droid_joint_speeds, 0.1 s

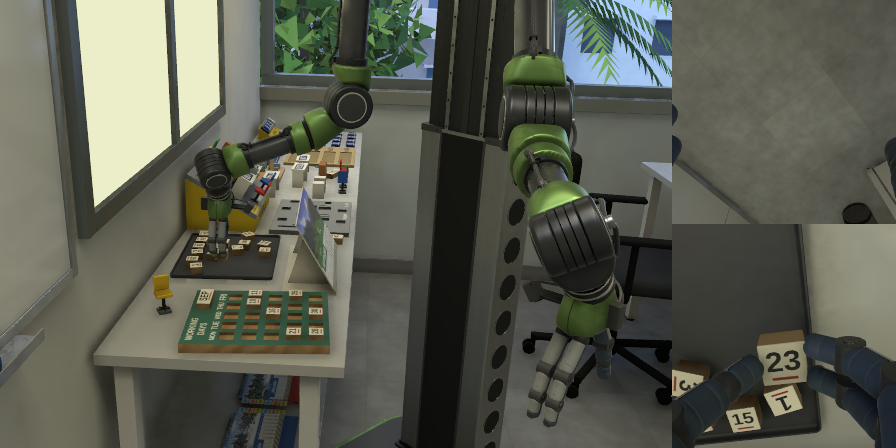R joints 31 -5 76 -39 -84 -67, 303 -436 74, 0 -1 -100, 71 71 0, 25, tips 0 -22 145, 12 20 147, -12 21 146. L joints 41 32 53 -28 -115 -46, 442 594 234, 0 0 -100, -100 0 0, 126, tips 0 75 145, 12 -74 147, -12 -74 147. Torso joints 840. Base. Camera 1198 956 720, -64 -69 -33, -74 67 3

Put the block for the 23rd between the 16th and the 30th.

[-0.25, 0.02, 0.02, 0.70, -0.95, 1.44, 0.92, 0.000, 0.000, 0.000, 0.000, 0.000, 0.000, 0.000, 0.000, 0.000, 0.00, 0.00, -0.01, 0.00, 0.00, 0.00, 0.00, 0.000, 0.000, 0.000, 0.000, 0.000, 0.000, 0.000, 0.000, 0.000, 0.000, 0.000, 0.000, 0.00]
